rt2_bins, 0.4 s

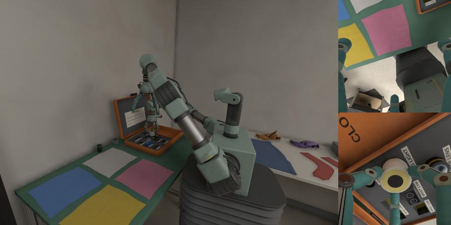R 616 -393 88, 0 0 -100, -34 94 0, 48, tips 0 -31 147, 29 16 146, -28 16 146. L 453 0 396, 0 0 -100, 0 -100 0, 142, tips 0 82 147, 71 -41 147, -71 -41 147. Base. Camera 92 736 622, 30 -91 -28, -95 -32 4

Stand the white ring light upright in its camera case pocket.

0 129 130 126 128 128 128 197 128 128 128 128 128 128 128 128 128 128 128 128 128 128 128 0 128 128 128 128 128 128 128 128 128 128 128 128
